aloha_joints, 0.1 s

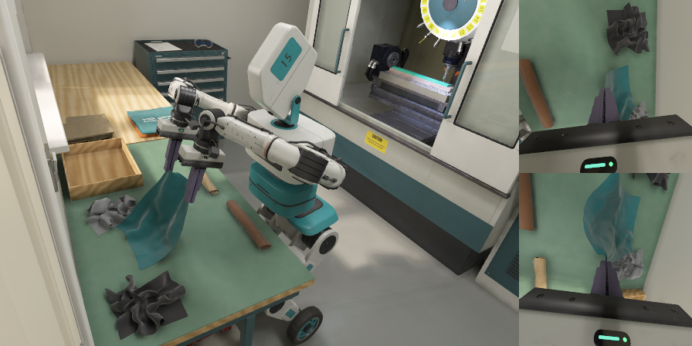R joints 116 32 -86 100 -80 99 -15, 471 -121 200, 27 -2 -96, 96 -10 27, 2. L joints 123 26 -96 94 106 -89 -28, 490 81 201, 27 -3 -96, 96 -10 28, 2. Torso joints 228. Base. Camera 878 895 837, -54 -67 -51, -81 58 8
[2.145, 0.446, -1.680, 1.637, 1.848, -1.551, -0.494, 0.01, 2.021, 0.554, -1.496, 1.752, -1.400, 1.725, -0.261, 0.02, 0.228, 0.000, 0.000, 0.000]

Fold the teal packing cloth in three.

[2.220, 0.450, -1.634, 1.713, 1.870, -1.574, -0.409, 0.02, 2.110, 0.607, -1.469, 1.846, -1.354, 1.759, -0.212, 0.01, 0.228, 0.000, 0.000, 0.000]
